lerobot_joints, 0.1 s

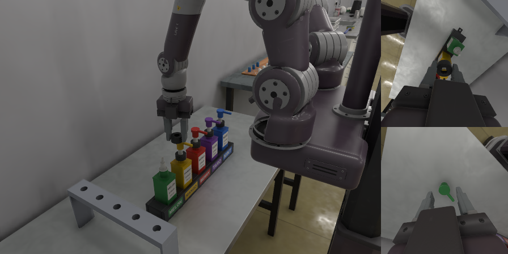R joints 51 53 43 74 0 11 84, 293 -472 61, 0 0 -100, -71 70 0, 56. L joints -5 10 35 112 0 23 116, 365 162 282, 1 0 -100, 93 36 1, 37. Torso joints 854. Base. Camera -80 731 688, 50 -73 -46, -83 -56 -3
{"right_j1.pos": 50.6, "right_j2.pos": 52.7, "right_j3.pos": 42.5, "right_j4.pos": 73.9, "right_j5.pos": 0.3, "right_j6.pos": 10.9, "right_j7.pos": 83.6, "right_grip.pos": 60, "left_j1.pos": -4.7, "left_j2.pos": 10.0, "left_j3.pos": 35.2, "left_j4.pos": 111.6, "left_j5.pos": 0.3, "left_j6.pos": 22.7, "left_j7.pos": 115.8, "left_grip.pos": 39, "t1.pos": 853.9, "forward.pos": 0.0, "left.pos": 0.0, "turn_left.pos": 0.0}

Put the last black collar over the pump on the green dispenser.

{"right_j1.pos": 50.6, "right_j2.pos": 52.8, "right_j3.pos": 42.5, "right_j4.pos": 73.9, "right_j5.pos": 0.3, "right_j6.pos": 11.0, "right_j7.pos": 83.7, "right_grip.pos": 60, "left_j1.pos": -2.3, "left_j2.pos": 12.1, "left_j3.pos": 34.4, "left_j4.pos": 108.9, "left_j5.pos": -0.1, "left_j6.pos": 24.2, "left_j7.pos": 131.8, "left_grip.pos": 28, "t1.pos": 853.9, "forward.pos": 0.1, "left.pos": -0.1, "turn_left.pos": 0.0}
